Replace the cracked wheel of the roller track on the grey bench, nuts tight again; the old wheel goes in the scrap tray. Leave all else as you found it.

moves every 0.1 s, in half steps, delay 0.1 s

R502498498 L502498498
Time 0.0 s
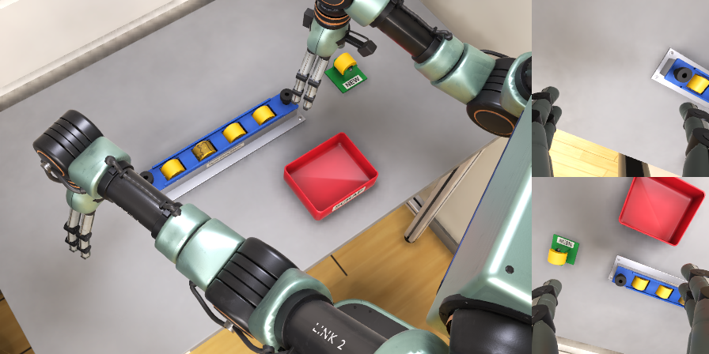C565 R527730408500600500449500414126t500425646i512574647m488574647e593698373 L436739342500600500551500586126t500575645i512426647m488426647e498676292

B499501495
B497502482
B495504465
L505496497 B492506450
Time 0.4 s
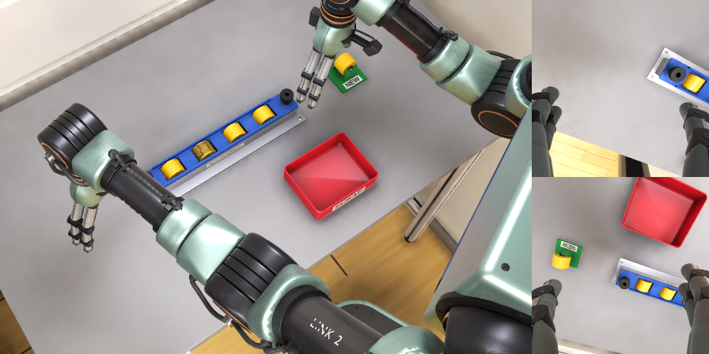C565 R533730409500600500445500417126t500425646i512574647m488574647e598698371 L439739348500600500555500583126t500575645i512426647m488426647e498676295

B490508439
B490508434
B490508431
R498498498 B490508437
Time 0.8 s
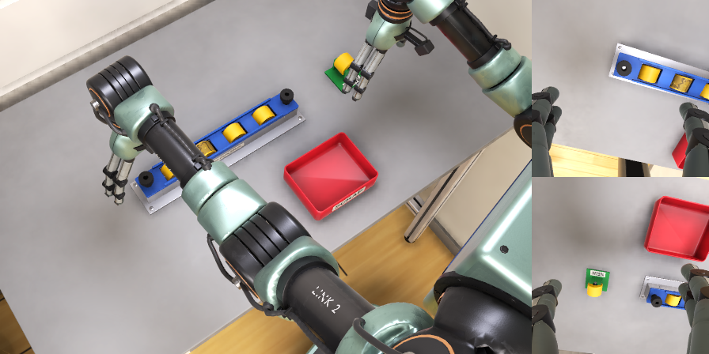C565 R556730411500600500432500427126t500425646i512574647m488574647e611698364 L452739367500600500569500573126t500575645i512426647m488426647e501676303

B492507447
B494505459
B497502477
hold
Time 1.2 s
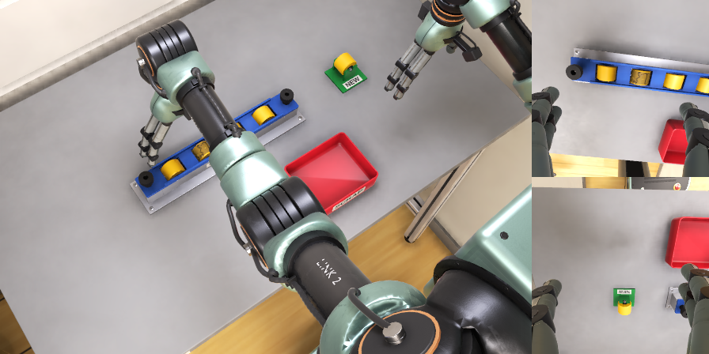C565 R574730410500600500422500438126t500425646i512574647m488574647e623698354 L466739381500600500578500562126t500575645i512426647m488426647e505676312

hold
hold
hold
hold
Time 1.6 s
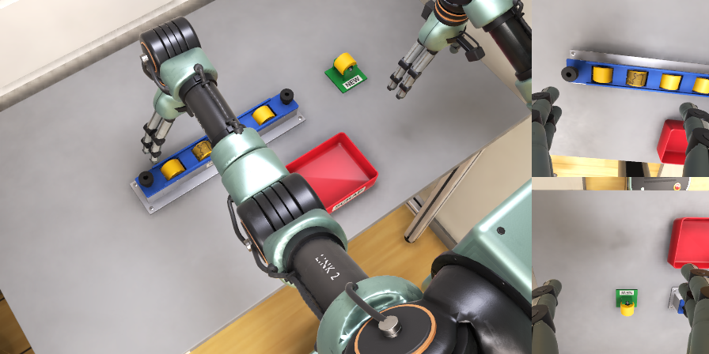C565 R575730410500600500421500438126t500425646i512574647m488574647e624698354 L466739382500600500579500562126t500575645i512426647m488426647e506676313

hold
hold
hold
hold
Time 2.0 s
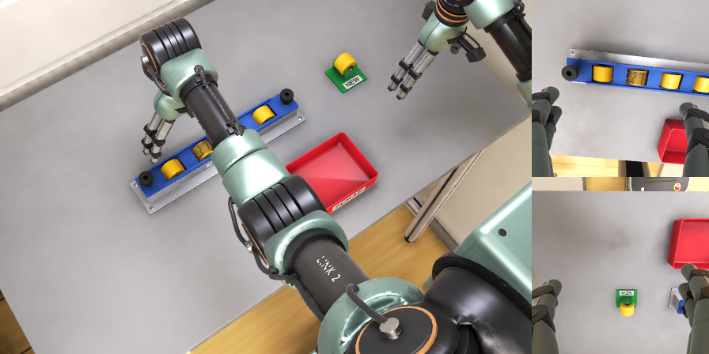C565 R575730410500600500421500438126t500425646i512574647m488574647e624698354 L466739382500600500579500562126t500575645i512426647m488426647e506676312

R492498499503524505500t500507500i500493500m500493500 L501496496500524500500t500492500i500508500m500508500
R484500498505552509500t500512500i500488500m500488500 L499492496500554500500t500488500i500512500m500512500
R476500498502578510500t500511500i500489500m500489500 L499488494500582500500t500489500i500511500m500511500
R467500501499596508500t500509499i500490499m500490499 L495486493500600500500t500491500i500511500m500511500
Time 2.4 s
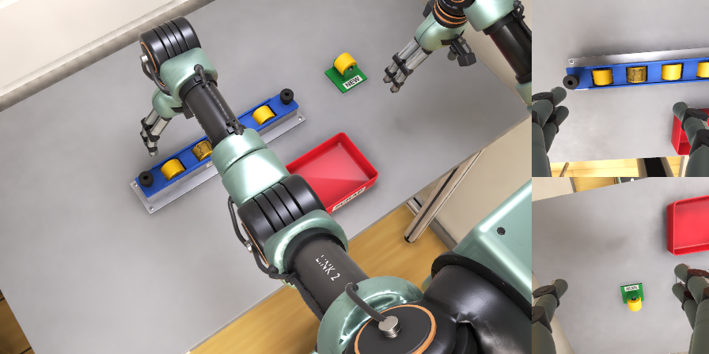C565 R572730410496600502409498460113t500434646i512564647m488564647e624698353 L466738382500600500592500539113t500566646i512436647m488436647e506676312

R457502501497604506500t500507500i500489500m500489500 L491490491500608500500t500493500i500511500m500511500
R447504502495606503500t500506500i500489500m500489500 L487490492500610500500t500494500i500511500m500511500
R441504503493608503500t500506500i500488500m500488500 L483492489500612498500t500494500i500511500m500511500
R441502505494604501500t500507500i500489500m500489500 L480492487500610498500t500494500i500511500m500511500
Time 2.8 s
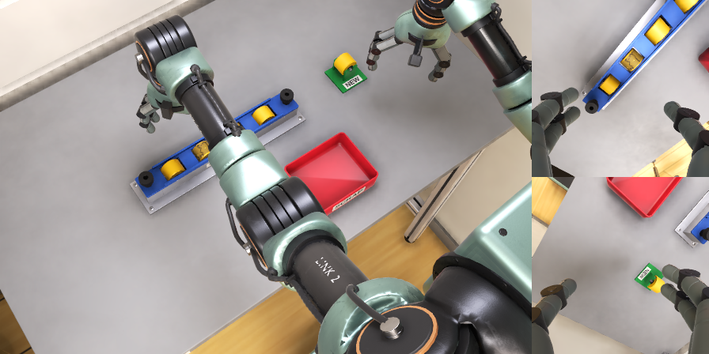C565 R561731412495600503410494543089t500444646i512550647m488550647e612698351 L463736380500600500589500454089t500556646i512450647m488450647e505676312

R441504505494606501500t500507500i500489500m500489500 L480494483500612500500t500493500i500511500m500511500
R443504503496606501500t500508500i500488500m500488500 L480496483500610500500t500492500i500511500m500511500
R443502503496608501500t500509500i500495500m500495500 L476496482500612500500t500491500i500505500m500505500
R443502503496606501500t500509500i500495500m500495500 L475496482500610500500t500491500i500505500m500505500
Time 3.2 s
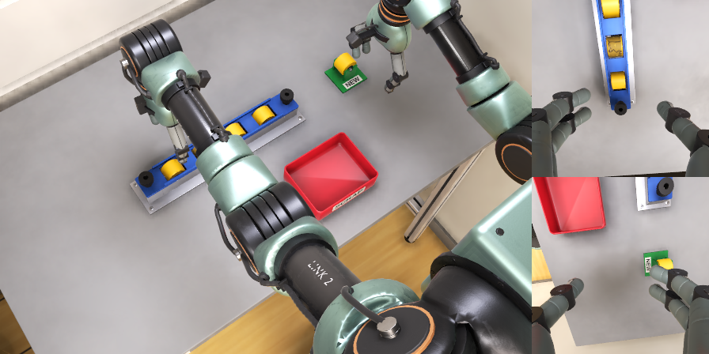C565 R548732413496600502468497595067t500453646i512537647m488537647e598695351 L458736377500600500525500403068t500547646i512462647m488462647e502677310

R443504503496604501500t500509500i500497500m500497500 L476498482500608500500t500491500i500504500m500504500
R441504505496606501500t500505500i500499500m500499500 L475498482500610500500t500491500
R441504505496606501500t500511498i500490498m500490498 L476498482500612500500t500490498i500510498m500510498
R441502505496608499500t500503500i500499500m500499500 L478498484500612500500t500498500i500501500m500501500
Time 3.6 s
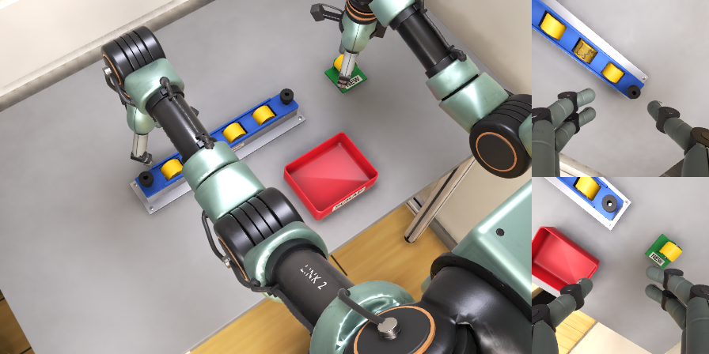C565 R537734414497600501534500594057t500461646i512535647m488535647e590692353 L453735374500600500457500410055t500537646i512465647m488465647e499677308

R443502503498606500500t500510498i500492499m500492499 L480498485500610500500t500499500i500499500m500499500
R445502503498606502500t500499501i500503501m500503501 L482496487500610500500
R445504503498608502500 L486498488500614500500
R449504504498608500500t500496501 L488498488500612500500
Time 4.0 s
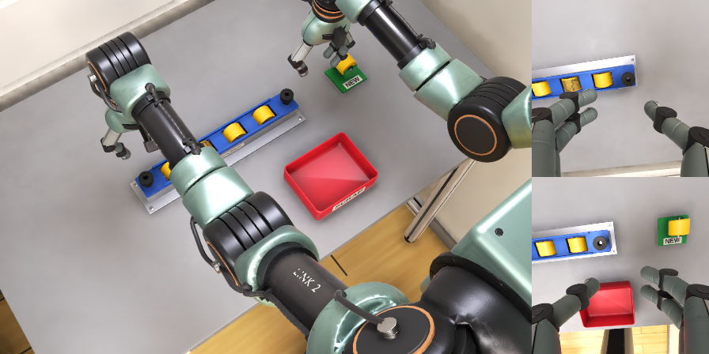C565 R523735416498600500594502534049t500466646i512532647m488532647e579684357 L448735371500600500402500479051t500535646i512467647m488467647e496677306

R455502503498608500500i500502500m500502500 L489498490500612500500
R465500503498602502500 L491498491500606500500
R475500502498586502500 L495498493500590500500
R484500499500564500500 L497496493500566500500
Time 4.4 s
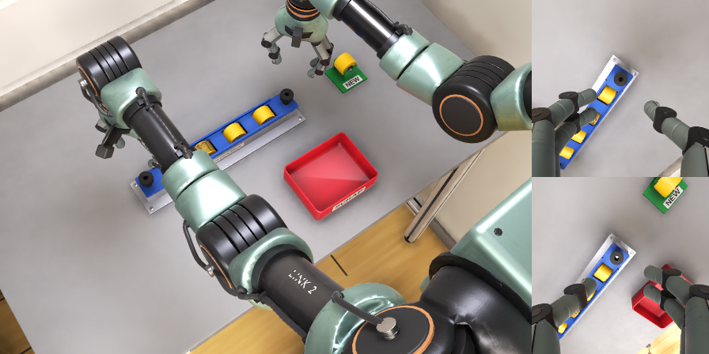C565 R515736417498600500595502468052t500465646i512534647m488534647e574680360 L446736370500600500412500547052t500535646i512466647m488466647e494676306

R492498499500536500500 L499496496500538500500
hold
R502496498500502502500
hold
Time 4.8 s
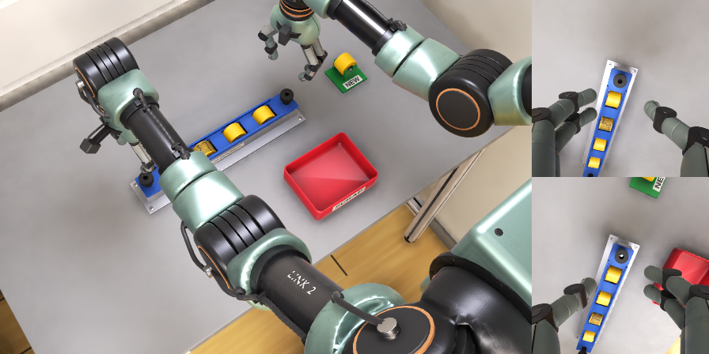C565 R513736417498600500585501448052t500465646i512534647m488534647e572678362 L446736369500600500425501566052t500535646i512466647m488466647e494676306

hold
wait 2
R504498499 L504496499
R507496497 L505494497
L505496497
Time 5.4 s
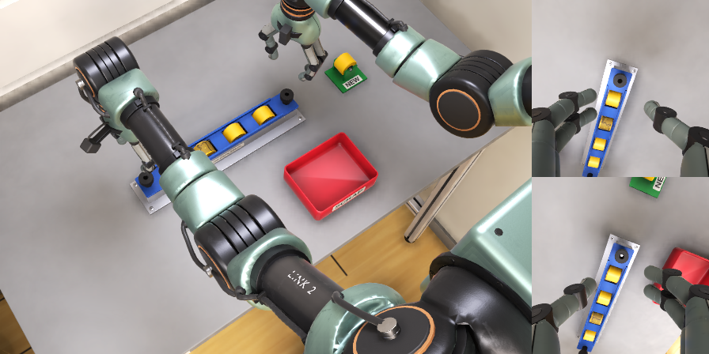C565 R513736417498600500585502448052t500465646i512534647m488534647e573678361 L446735370500600500425500566052t500535646i512466647m488466647e494676306

hold
hold
hold
R500502498 L502502498
R502514498e497510506 L502512498e498514502
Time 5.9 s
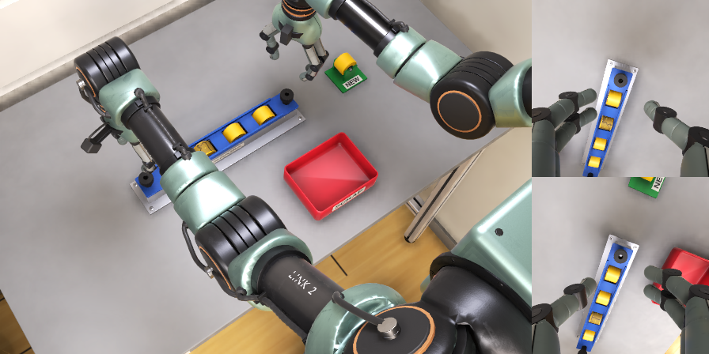C565 R514736417498600500585502448052t500465646i512534647m488534647e573678361 L446735369500600500425500566052t500535646i512466647m488466647e494677305

R502530498e497530504 L502530498e498532502
R502544498e497540504 L502544498e498542502
R502552498e497540506 L502552498e498540502
R502552498e499538506 L502550498e498540502
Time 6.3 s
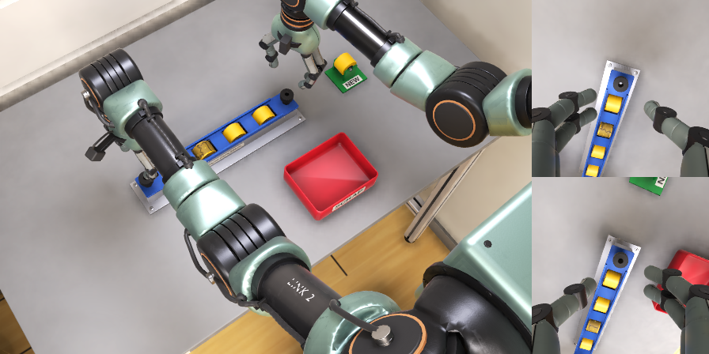C565 R513743416498600500585502448052t500465646i512534647m488534647e573684361 L446743369500600500425500566052t500535646i512466647m488466647e494683305

R502544498e497538504 L502544498e498540502
R502538498e497538504 L502538498e498538502
R502536498e497538504 L503536496e498540502
R502528498e497538504 L503528496e498540502
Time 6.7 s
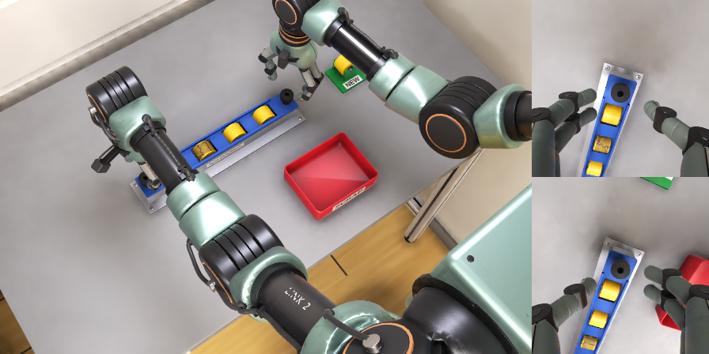C565 R513754416498600500585502448052t500465646i512534647m488534647e573693361 L446753369500600500425500566052t500535646i512466647m488466647e494692305

R502512498e497522504 L502512498e497522504
hold
hold
hold
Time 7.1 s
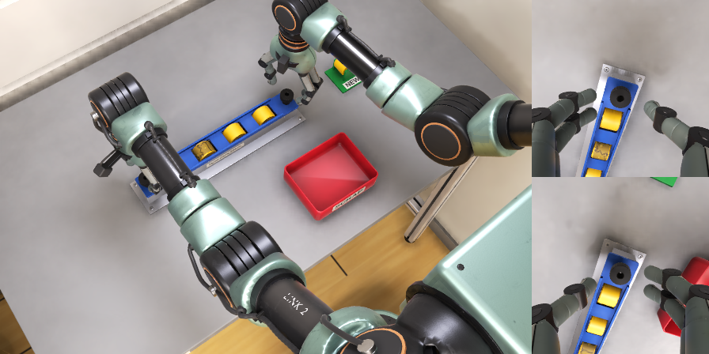C565 R513756417498600500585502448052t500465646i512534647m488534647e573699361 L446756369500600500425500566052t500535646i512466647m488466647e494698305

hold
R502518500500500498500t500504500i500496500m500496500 L500520500t500496500i500503500m500503500
R502534502501500496500t500512500i500488500m500488500 L500538500502502500500t500488500i500512500m500512500
R502534500t500512500i500488500m500488500 L502536500t500488500
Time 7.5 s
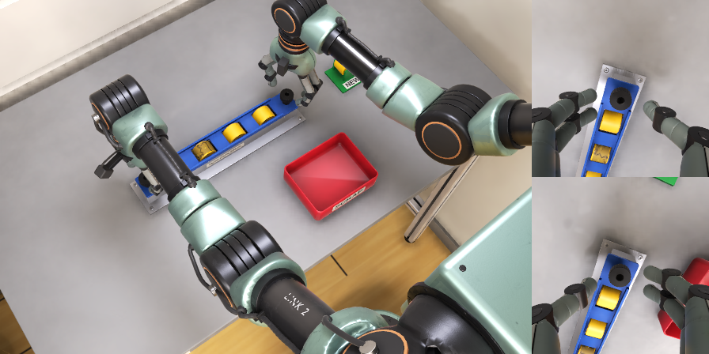C565 R514759416499600500585501448049t500467646i512532647m488532647e573699362 L446759369500600500425500566048t500533646i512468647m488468647e494697306

R502520498500500498500t500513500i500487500m500487500 L502520498t500487500i500512500m500512500
Rt500505499i500496499m500496499 L502508498t500498500i500501500m500501500
R504500499t500519493i500485495m500485495 Lt500488496i500509498m500509498
Rt500532483i500475489m500475489 Lt500474487i500520492m500520492
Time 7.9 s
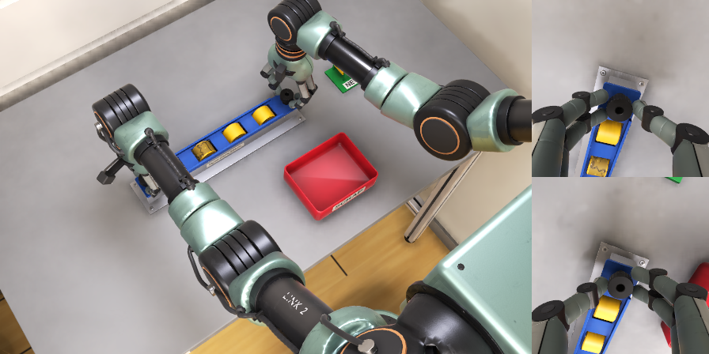C565 R513763417500600500585500448021t500480645i512518646m488518646e572698363 L446764370500600500425500567024t500520645i512479646m488479646e494697305

Rt500541473i500469484m500469484 L502496498500498500500t500461476i500531485m500531485
R505498497500496500500i500472486 L505496497500494500500t500461473i500531484m500531484
R505496497500486500500t500539474i500472485m500469484 L505494497500486500500t500462475
R505496497500470500500 L505494497500470500500
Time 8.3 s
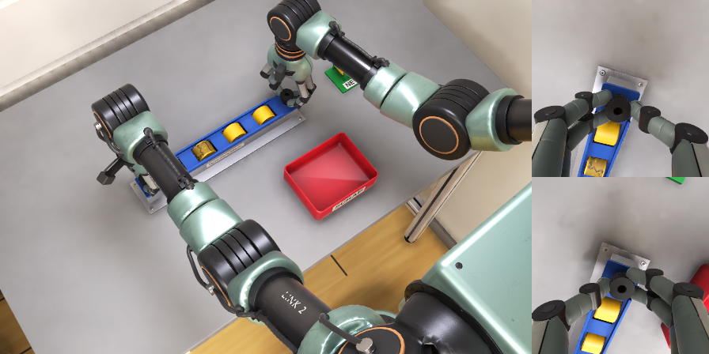C565 R513764417500600500586500450016t500483644i512515645m488517645e572698363 L446764370500600500423500564016t500517644i512483645m488483645e494697306

R503496496500450500500 L505494497500452500500
R503496496500424502500 L505494497500426502500
R503496496500402502500 L505494497500402502500
R505496497502392502500 L504494499502390500500
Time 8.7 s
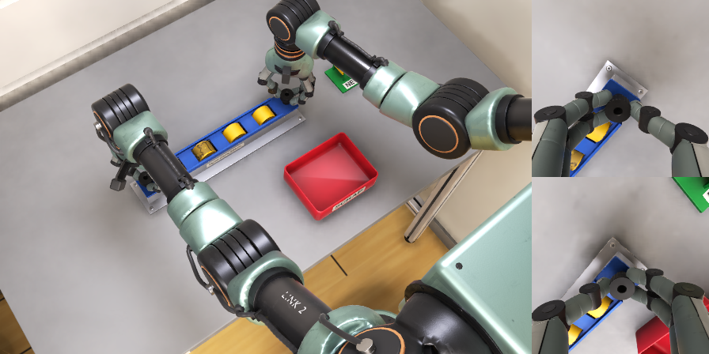C565 R513764417500600500600500491016t500483644i512515645m488517645e572697363 L445764370500600500404500527016t500517644i512483645m488483645e494697306

R505496497502390500500 L504494499502390500500
R505496497500390500500 L504494499500390500500
R507496497500392500500 L504494499500392500500
R507496497500390500500 L504494499500390500500
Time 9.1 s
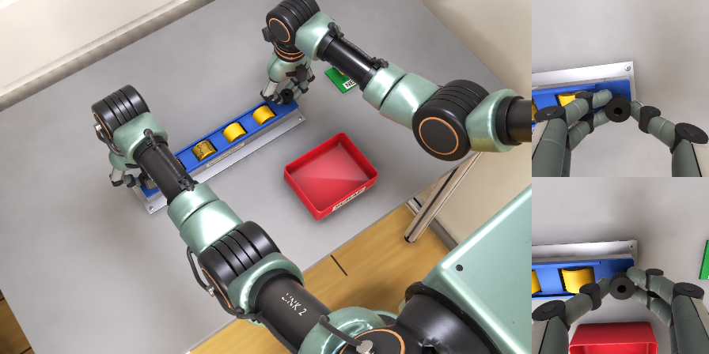C565 R513764417500600500576499565016t500483644i512515645m488517645e572698363 L446764369500600500414500449016t500516644i512483645m488483645e494697305

R507496497500390500500 L504494499500390500500
R506496499498392500500 L504494501500392500500
R508496499498390500500 L504494501500390502500
R508496499500392500500 L504494501500392502500
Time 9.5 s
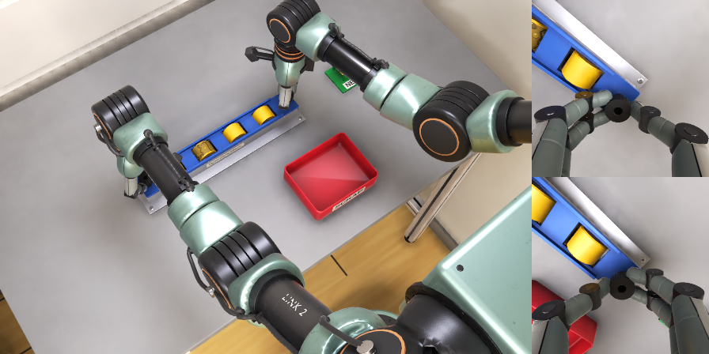C565 R513763416500600500506500600016t500483644i512515645m488517645e572698362 L446764369501600500477500403016t500517644i512483645m488483645e494697305

R508496501500388500500 L504494501502390500500
R508496501500392500500 L502494502502392500500
R506496503500390500500 L502494502500390500500
R506496503500392500500 L502494502500392500500
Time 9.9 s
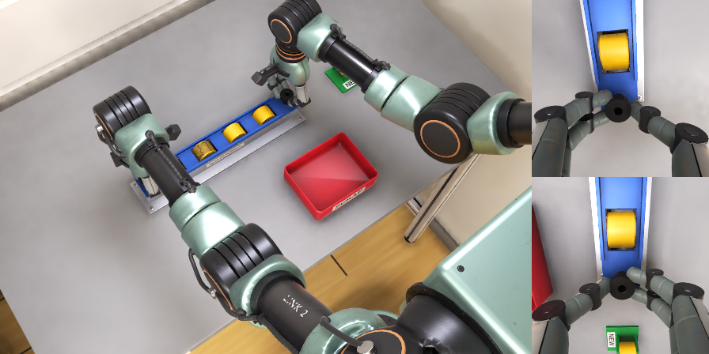C565 R513763416500600501432500573016t500483644i512515645m488517645e572698362 L446764369500600500555500417016t500517644i512483645m488483645e494698305

R506496503500392500500 L502494502500392500500
R506496503500390500500 L500496502500390500500
R503496505500392498500 L500496502500392500500
R503496505500390498500 L500494502500390500500
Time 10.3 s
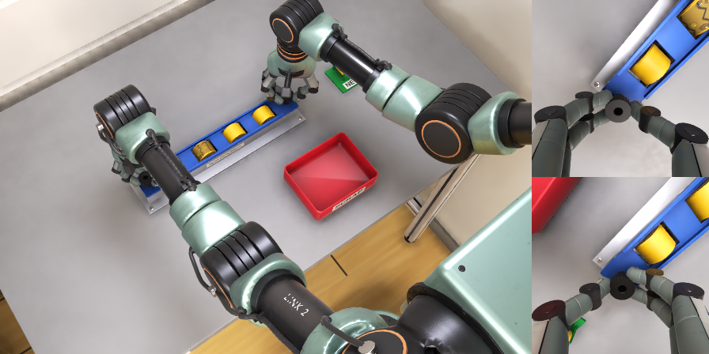C565 R514763416500600500400500501016t500483644i512515645m488517645e573698362 L447764369501600500598500481016t500517644i512483645m488483645e494698305

R502496502500392500500 L500494500500392500500
R502496502500390500500 L500496500500390500500
R502496502500390500500 L500496500500390500500
R502496502502392500500 L500496500500392500500
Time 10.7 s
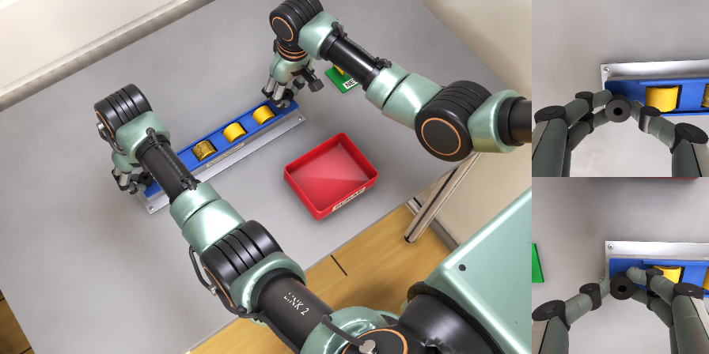C565 R514763417500600500429500430016t500483644i512515645m488517645e573698363 L447764370500600500582500557016t500517644i512483645m488483645e494697306

R500496500502390500500 L500496498500390500500
R500496500502392500500t500538475m500468483 L500496498500392500500
R500498500500392500500 L500496498500392500500
R500498498500390500500 L500496498500390500500
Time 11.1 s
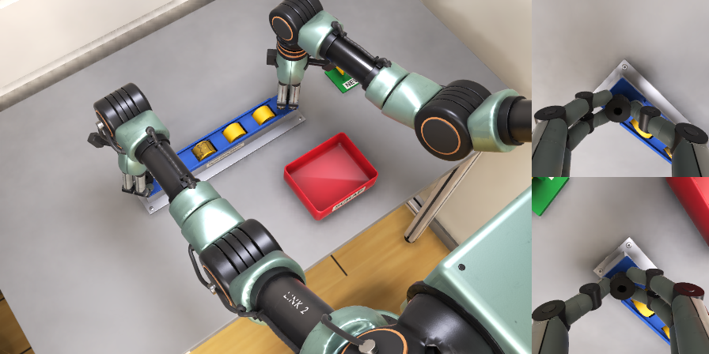C565 R514763417500600500501500400016t500483644i512515645m488517645e572698363 L446764370500600500516500599016t500516644i512483645m488483645e494697306

R500496498502396500500 L500496498500396500500
R500496498502434500500 L501496496502434500500
L503496496
L503496496500496500500
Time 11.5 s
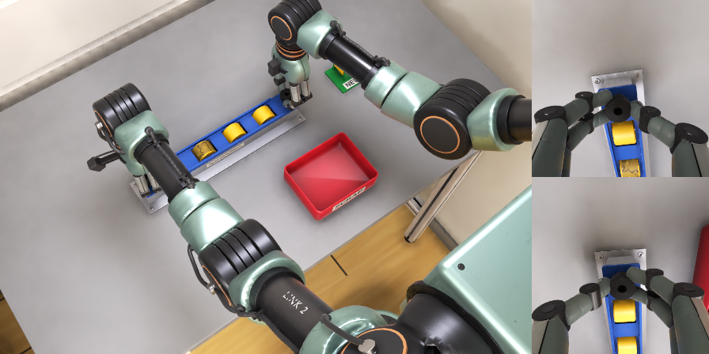C565 R513763417500600500557500418016t500483644i512515645m488517645e572698363 L446764370500600501458499591016t500517644i512483645m488483645e494697306

hold
hold
R503498496t500530484i500478490m500475489 L503496496502502500500t500470483i500524489m500524489
R503498496500508500500t500511496i500492497m500491497 L503496496502508500500t500489495i500509497m500508497
